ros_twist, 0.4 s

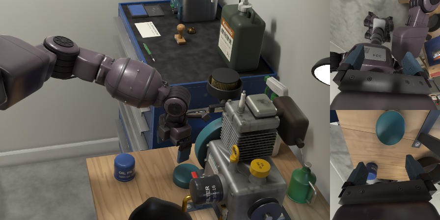R 578 -508 933, -1 0 -100, -43 -90 1, 94. L 312 -61 1451, 0 0 -100, 0 -100 0, 94. Camera -422 -995 1907, 71 37 -60, 50 -87 5

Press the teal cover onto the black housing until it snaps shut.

right_twist: {linear: {x: 0.011, y: -0.059, z: -0.138}, angular: {x: 0.00, y: 0.00, z: 0.00}}
right_gripper: {position: 0.094}
left_twist: {linear: {x: 0.000, y: 0.000, z: 0.000}, angular: {x: 0.00, y: 0.00, z: 0.00}}
left_gripper: {position: 0.094}
